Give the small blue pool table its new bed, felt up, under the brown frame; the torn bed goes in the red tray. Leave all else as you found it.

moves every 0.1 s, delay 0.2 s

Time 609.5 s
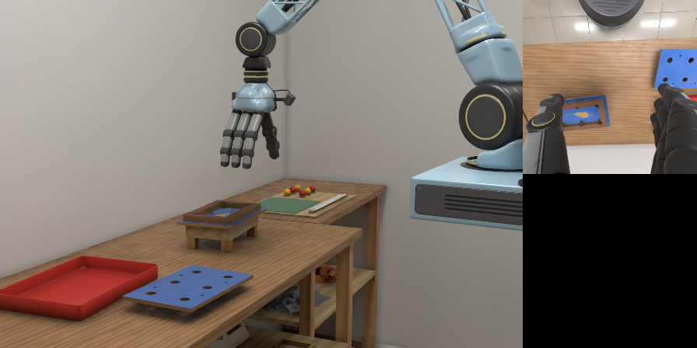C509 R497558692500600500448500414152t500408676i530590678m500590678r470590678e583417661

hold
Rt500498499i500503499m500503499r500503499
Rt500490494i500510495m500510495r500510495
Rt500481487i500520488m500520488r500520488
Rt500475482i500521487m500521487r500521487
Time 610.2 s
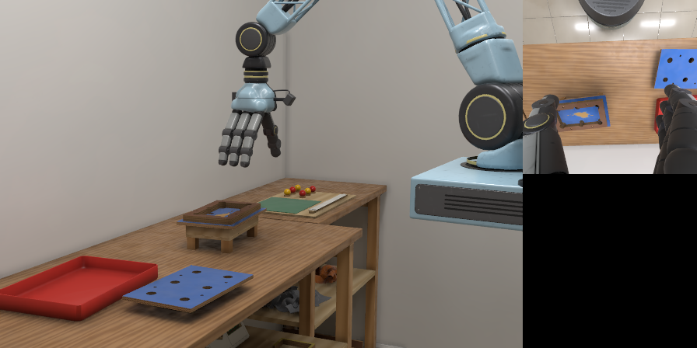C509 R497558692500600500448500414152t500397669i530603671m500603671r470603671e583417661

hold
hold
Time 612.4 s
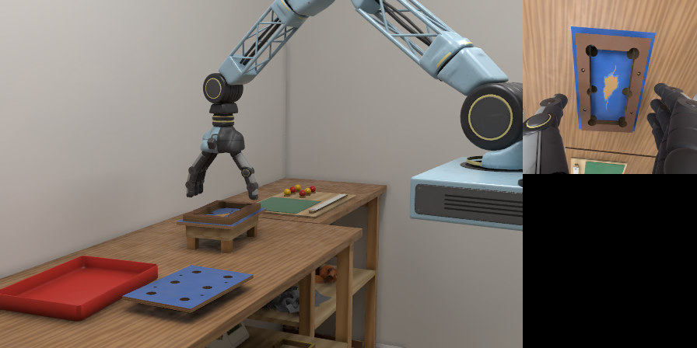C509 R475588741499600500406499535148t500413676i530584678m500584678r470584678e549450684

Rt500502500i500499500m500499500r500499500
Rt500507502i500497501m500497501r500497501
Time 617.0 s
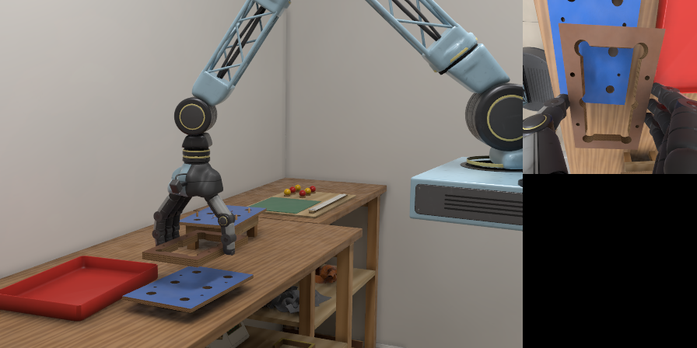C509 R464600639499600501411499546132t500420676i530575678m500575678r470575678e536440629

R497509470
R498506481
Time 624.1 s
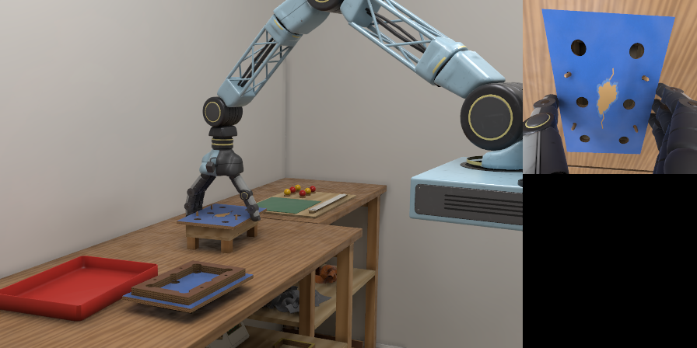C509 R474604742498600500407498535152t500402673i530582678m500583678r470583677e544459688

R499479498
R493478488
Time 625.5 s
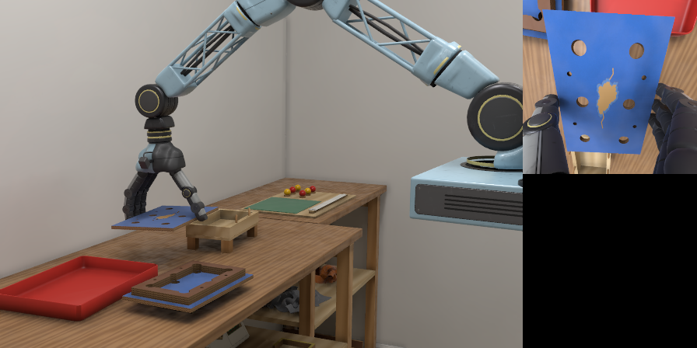C509 R439594687506600498407506537152t500401673i530582678m500583678r470583677e527459658

R467507445499500498500
R466508445499500499500
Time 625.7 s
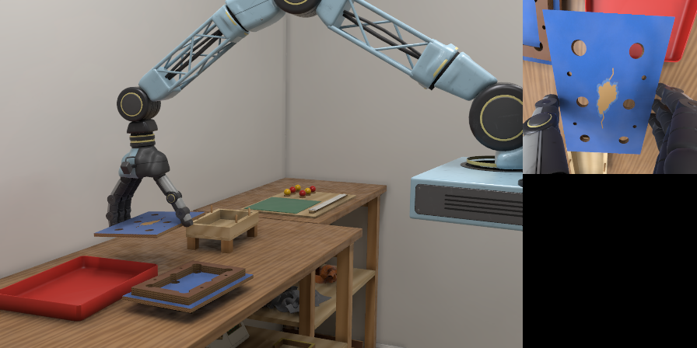C509 R432595675508600497407508537152t500401673i530582678m500583678r470583677e522463652

R466509445499500499500
R467510446499500498500
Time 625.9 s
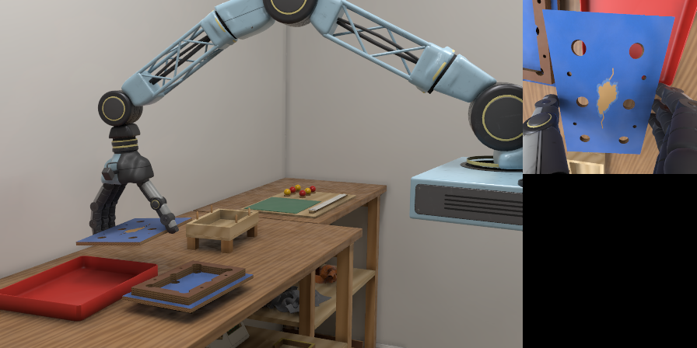C509 R424597662509600497407510537152t500401673i530582678m500583678r470583677e517468647

R468511448499500498500
R472511454499501499500
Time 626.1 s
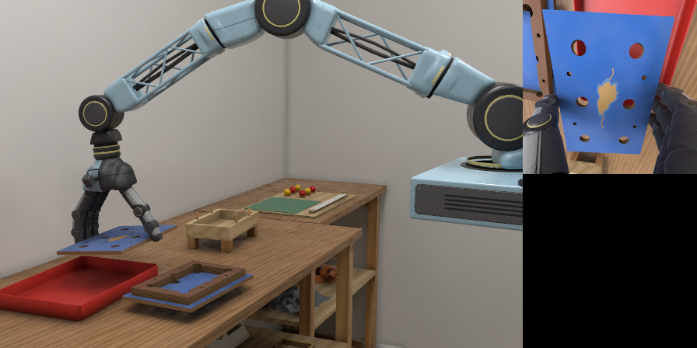C509 R417599651511599496408511537152t500401673i530582678m500582678r470583678e512475641

R477510462499501499500
R484508473
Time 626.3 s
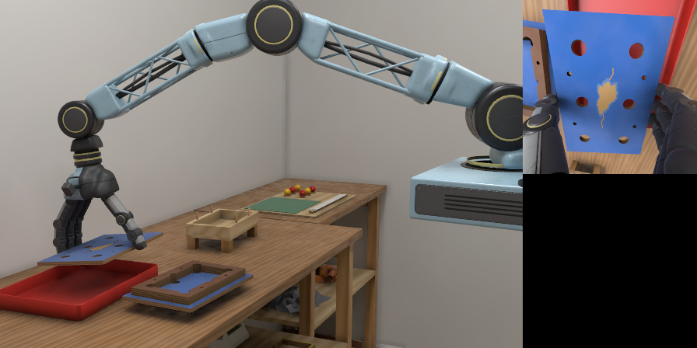C509 R410601639513599496408513537152t500401673i530582678m500582678r470583678e507484635

R489507483
R495503492
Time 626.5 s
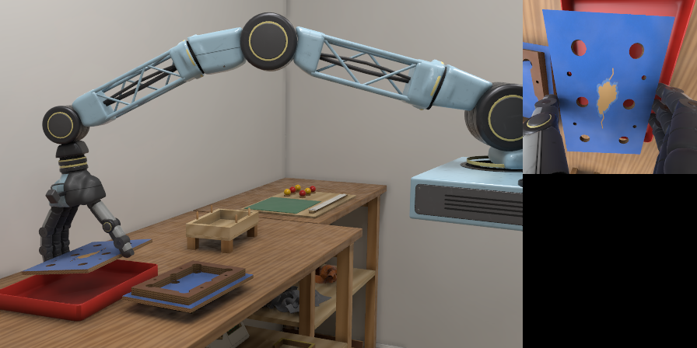C509 R406603633513599495408514537152t500401673i530582678m500582678r470583678e504492630

hold
hold
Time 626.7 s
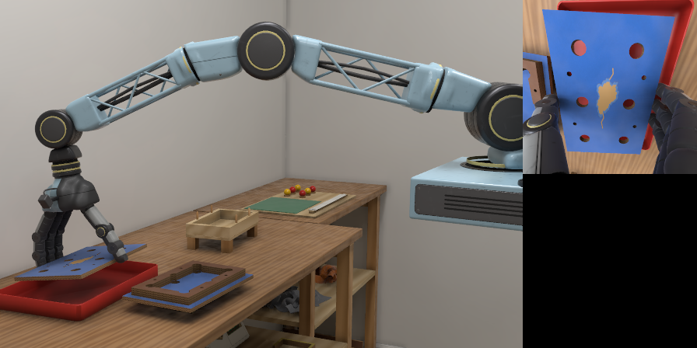C509 R403605629514599495408514537152t500401673i530582678m500582678r470583678e503497628

hold
hold
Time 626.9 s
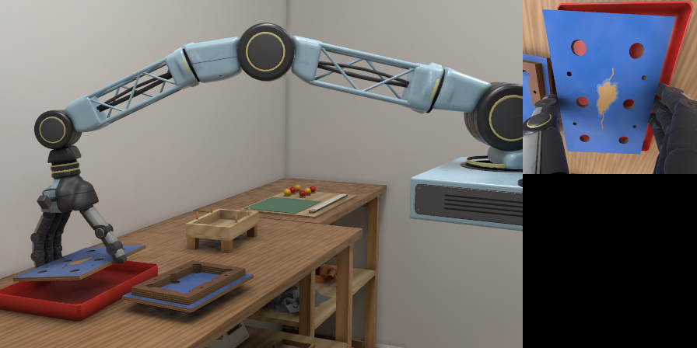C509 R403605629513599495408514537152t500401673i530582678m500582678r470583678e502497628

R501504500
R501509500t500508504i500493502m500494502r500493502
R501514500500500499500
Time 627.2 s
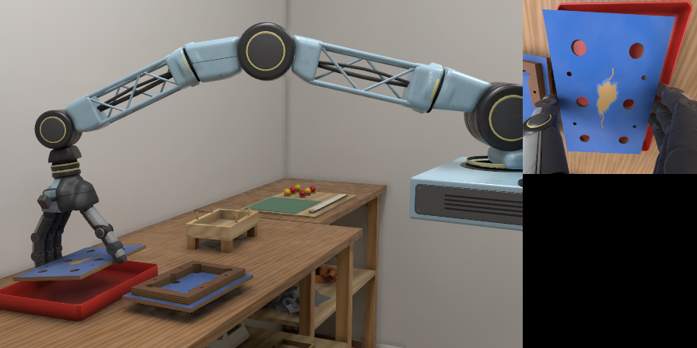C509 R403605629513599495408514537152t500401673i530582678m500582678r470583678e503497628

R500516500
R500516500
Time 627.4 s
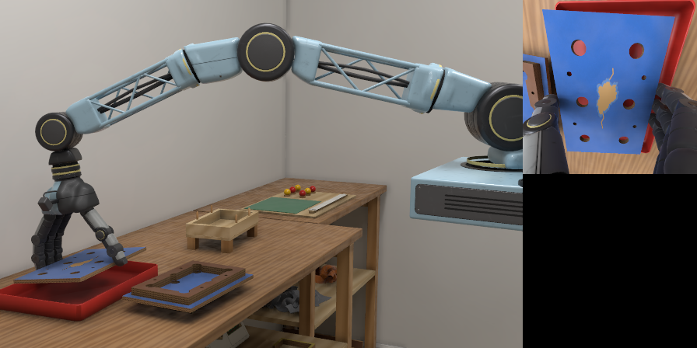C509 R403607629513599495408514537152t500401673i530582678m500582678r470582678e502498628

R500512500t500507503i500496501m500496501r500496501
R501509500t500502501i500499500m500499500r500499500
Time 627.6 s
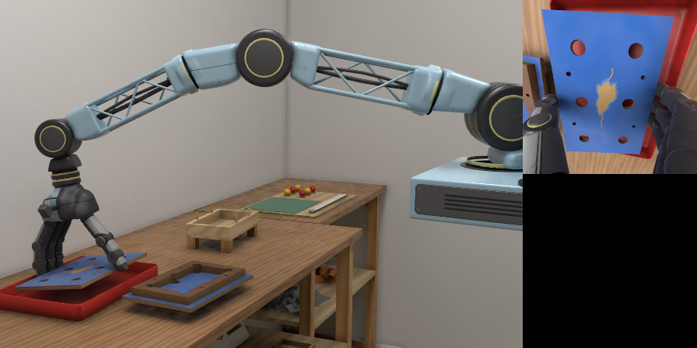C509 R403609629514599495408515537152t500400672i530581678m500582678r470581678e502501628

R500506500t500499500i500501500m500501500r500501500
R500503501
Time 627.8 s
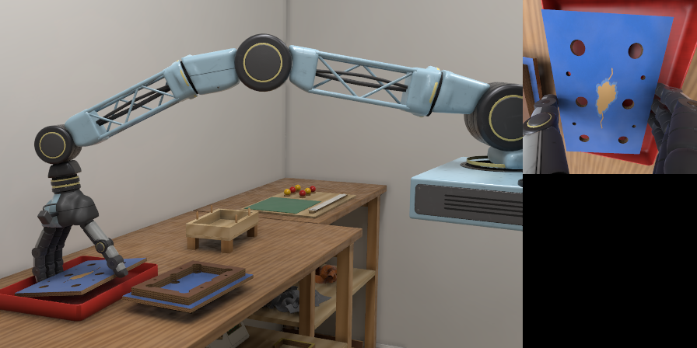C509 R403613629514599495408515537152t500400672i530581678m500581678r470581678e501503628

R500502501t500500499i500501500m500501500r500501500
Rt500500499i500503500m500503500r500503500
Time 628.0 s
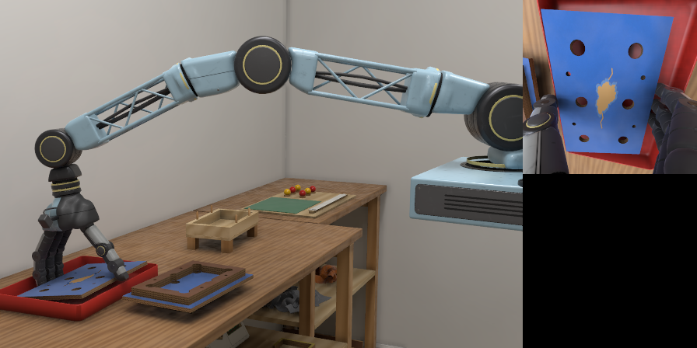C509 R403615629514599495408515537152t500399672i530582678m500582678r470582678e501504628

Rt500497498i500505500m500506500r500505500
Rt500495497i500510499m500510499r500510499
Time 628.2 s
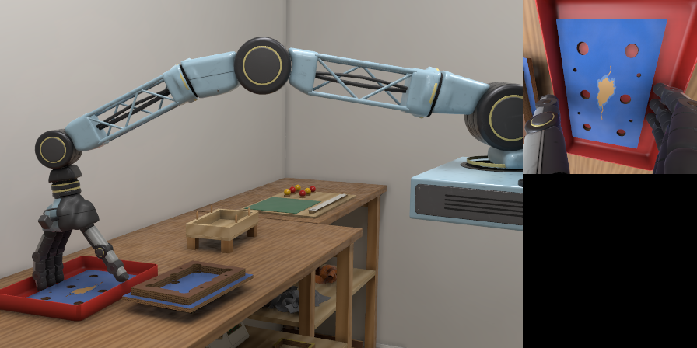C509 R403615629514599495408515537152t500399672i530582678m500582678r470582678e501504628

Rt500499499i500509498m500513497r500509498
Rt500503501m500511496
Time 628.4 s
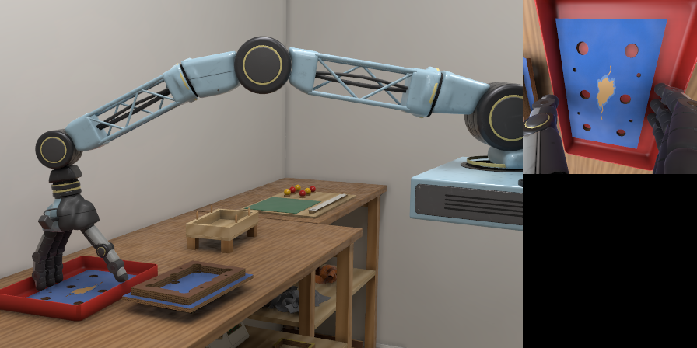C509 R403615629513599495408514537152t500399671i530585678m500585678r470585678e501504628

Rt500504502i500503499m500508497
R500498500t500504502i500502499
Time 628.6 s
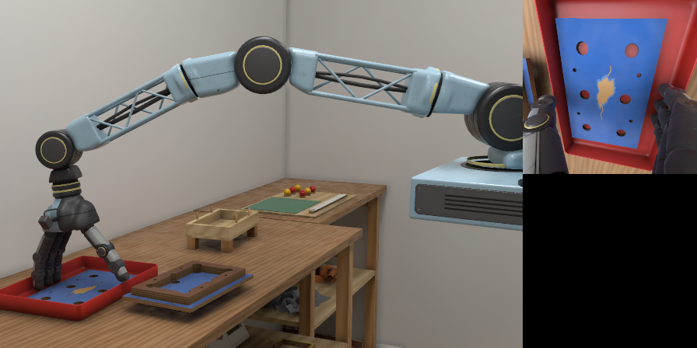C509 R403615629514599495408514537152t500396670i530592677m500593677r470592677e501504628

R500493500t500504502i500501500m500503498
R500485500t500503502m500501499
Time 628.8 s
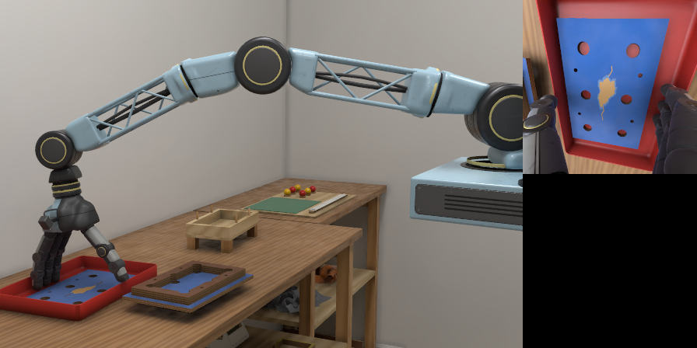C509 R403616629514599495408515537152t500399671i530594676m500597675r470594676e501504628

R501477500m500499500
R505475498t500498499i500502498m500499499r500503498
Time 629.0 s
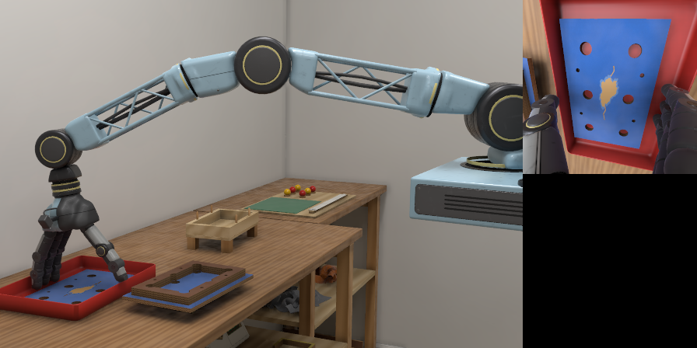C509 R403614629514599495408515537152t500401672i530595676m500599675r470594676e501504628

R516480494500501501500m500499500
R527486490m500499500
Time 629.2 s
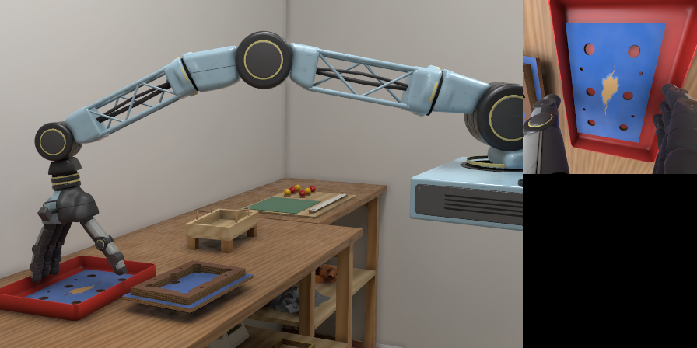C509 R403611629514599495408515537152t500402673i530595676m500599674r470594676e502500628

R534488490501502502500
R539490491501502503500i500501500r500501500
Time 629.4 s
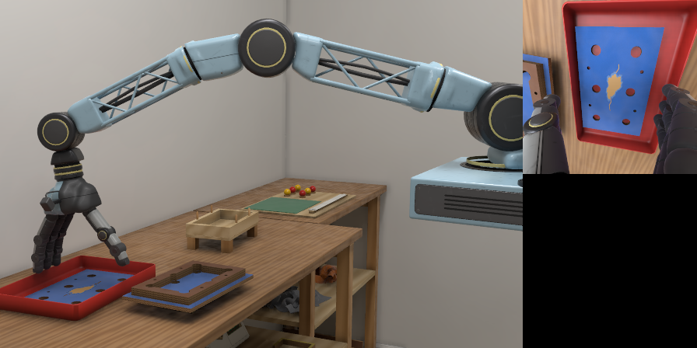C509 R406605627513599495409514538152t500401672i530596675m500598674r470596675e504493628

R543491491501502502500
R548493492501502502500
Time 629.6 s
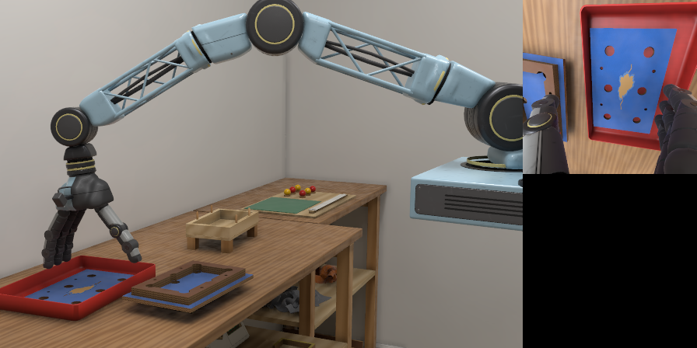C509 R413603625511599495409512539152t500400672i530597674m500598674r470597674e508481626

R552496493502503503500
R555498495502503503500
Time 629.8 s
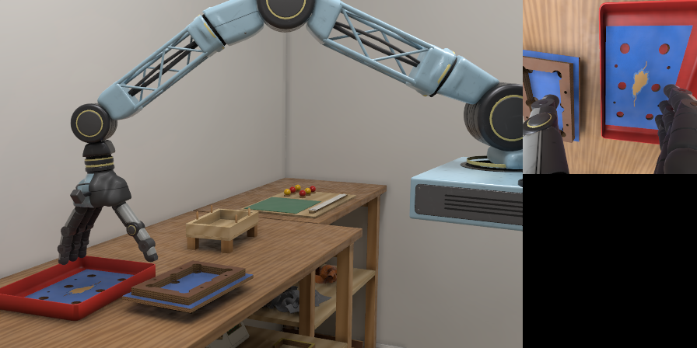C509 R422601623509600496409510541152t500400672i530598674m500598674r470598674e513470625

R556500496501503503500
R553504497501503502500
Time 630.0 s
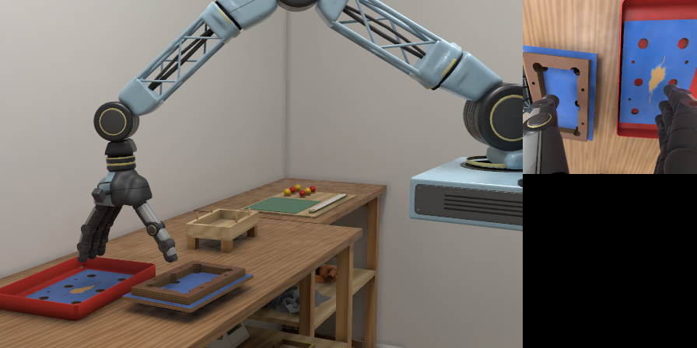C509 R430601622507600496410508542152t500400672i530598674m500598674r470598674e520459623

R547505497502502501500
R535505496501502501500
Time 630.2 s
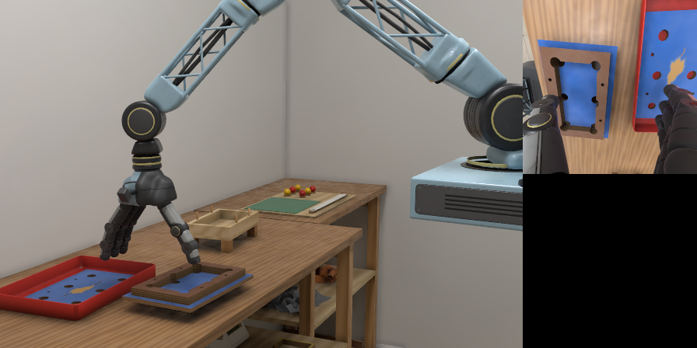C509 R445600620503600498411503545152t500400672i530598674m500598674r470598674e526450622

R523504497501501501500
R511503500
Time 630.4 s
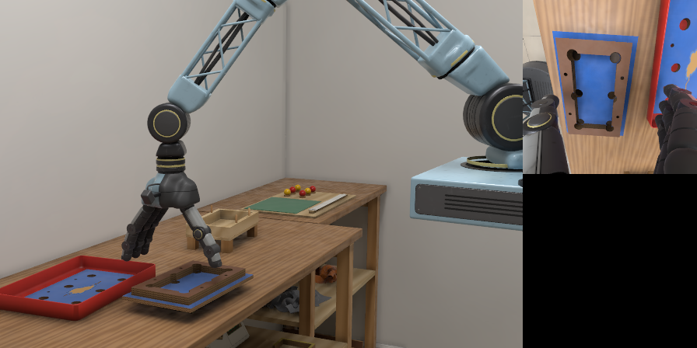C509 R456602620501600499412501547152t500400672i530598674m500598674r470598674e531445620

R503501500
hold
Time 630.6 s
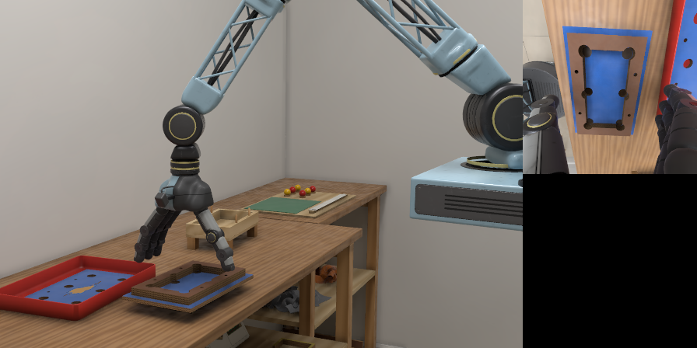C509 R461603619499600500412500548152t500400672i530598674m500598674r470598674e533442619

hold
R500506500
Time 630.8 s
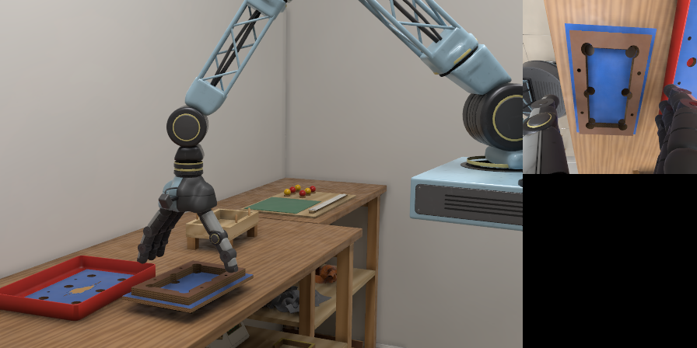C509 R462603619500600500412500548152t500400672i530598674m500598674r470598674e533442619

R500513500
R500520500
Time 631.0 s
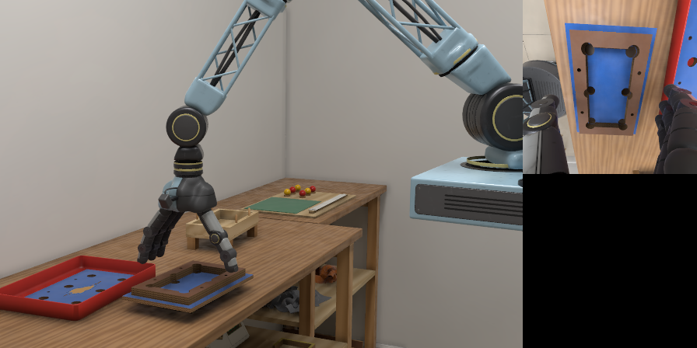C509 R462603619500600500412500548152t500400672i530598674m500598674r470598674e533442619

R501523500
R500521500
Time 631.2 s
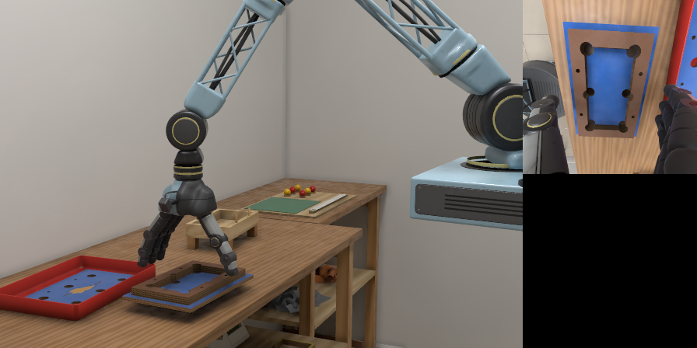C509 R462606619500600500412500548152t500400672i530598674m500598674r470598674e531444619

R500517500t500501501i500498502m500497502r500497502
R500512500t500505503i500494503m500494503r500494503
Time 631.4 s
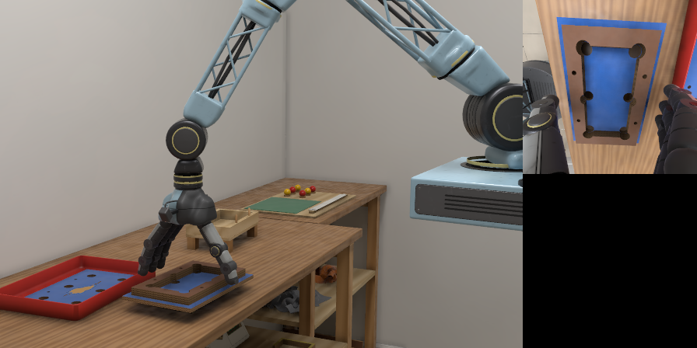C509 R462611619500600500412500547152t500400672i530598674m500598674r470598674e529447619

R500508500t500508504i500491504m500491504r500491504
R500504500t500511504i500489503m500489503r500489503
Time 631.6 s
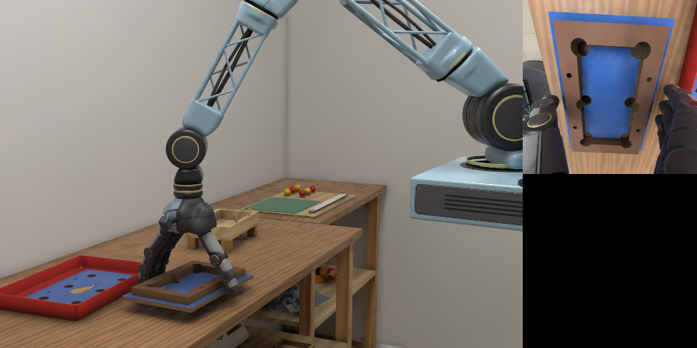C509 R462615619500600500412500547152t500400672i530598674m500597675r470597674e527450619

R500502500t500503501i500489501m500489501r500489501
Rt500498499i500499501m500499501r500499501
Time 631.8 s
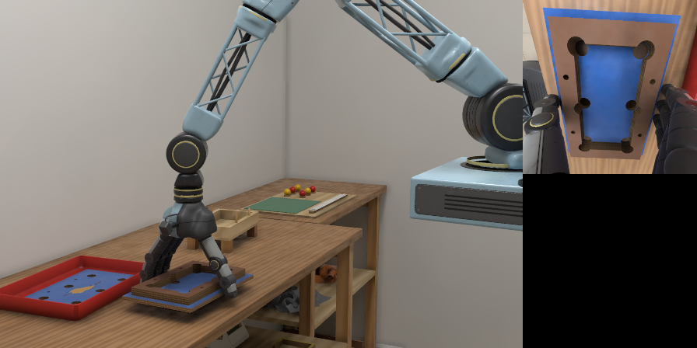C509 R462616619500600500412500547152t500402673i530595676m500594676r470594676e526451619

Rt500502501i500500501m500500501r500500501
Rt500507504i500500502m500499502r500499502
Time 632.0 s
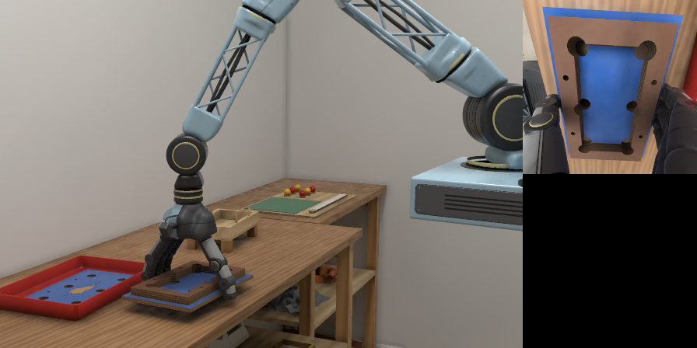C509 R462617619500600500412500547152t500404674i530588677m500588678r470588677e525451619

Rt500509504i500497501
R500500501
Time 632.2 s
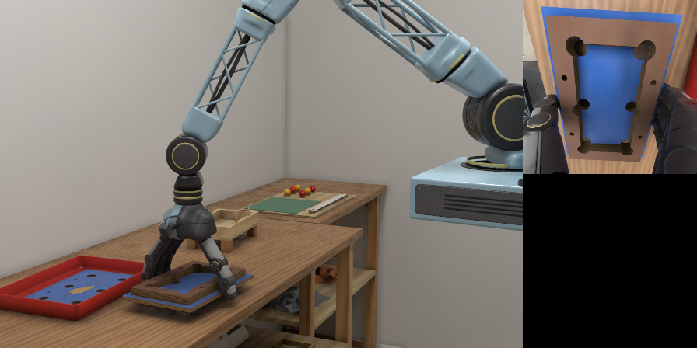C509 R462617619500600500412500547152t500402673i530589678m500589678r470589678e525451619

R500498501t500511505i500493501m500493501r500493501
R500494500
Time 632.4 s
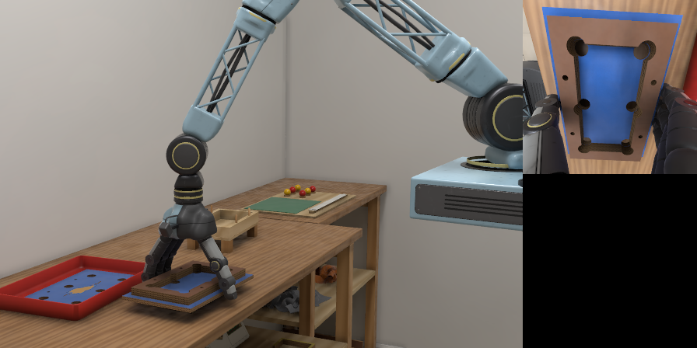C509 R462617619500600500412500547152t500404674i530589678m500589678r470589678e525451619

R500489500500500500500
R500484501m500495501r500495501
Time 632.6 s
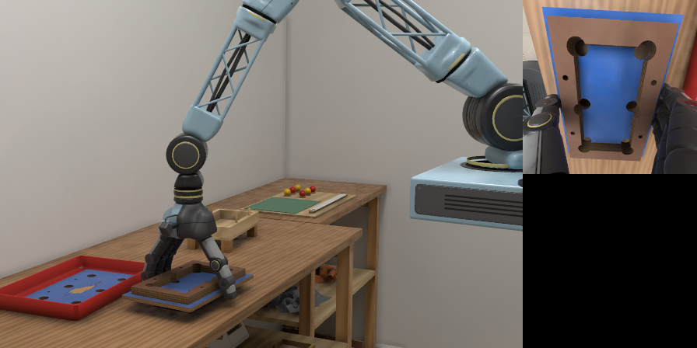C509 R462616619500600500412500548152t500404674i530588678m500588678r470588678e525451619

R501479507
R501475515
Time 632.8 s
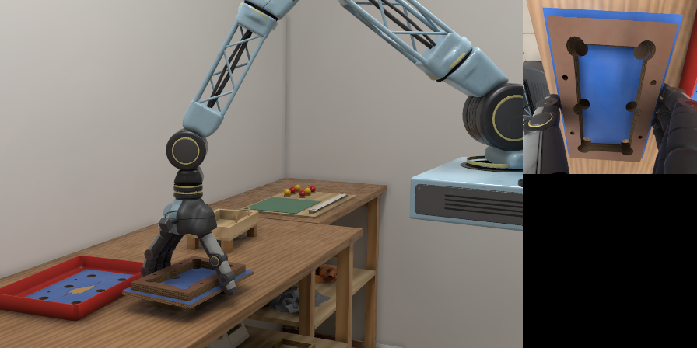C509 R462614619500600500412500548152t500404674i530587678m500587678r470587678e527450619

R503474529500499500500
R504476542500498500500
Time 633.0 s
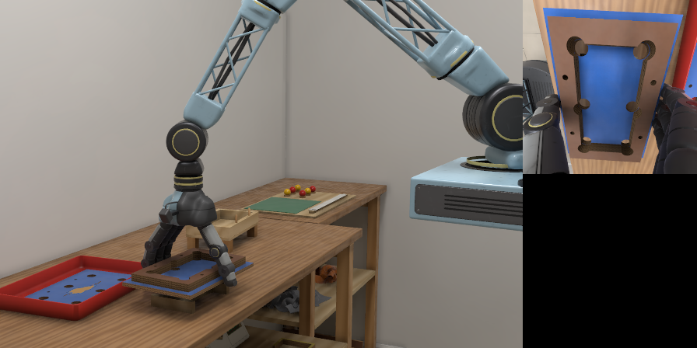C509 R462609621500600500412500548152t500404674i530587678m500587677r470587677e529447620

R504480550
R504483552500499499500
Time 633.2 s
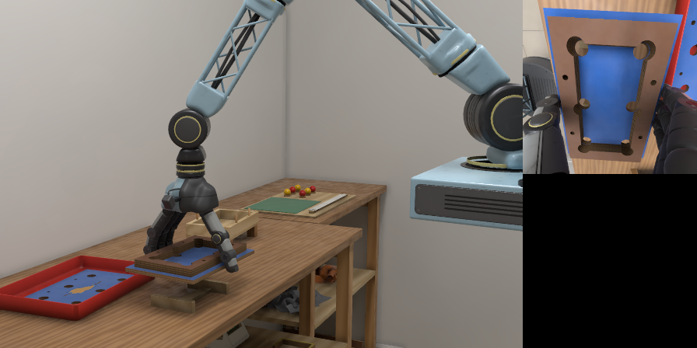C509 R463603628500600500411500547152t500404674i530587678m500587677r470587677e532443623

R505487553500498499500
R505489554500498500500
